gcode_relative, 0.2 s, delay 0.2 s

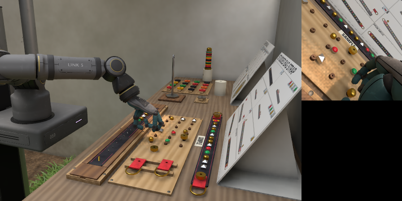R 516 -18 812, -1 0 -100, 100 1 -1, 17, tips 14 19 90, 14 60 92, 5 37 62. Base. Camera 778 -741 1140, -32 91 -28, 94 33 1

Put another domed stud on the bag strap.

G91 G1 X0.5 Y-0.4 Z-0.8
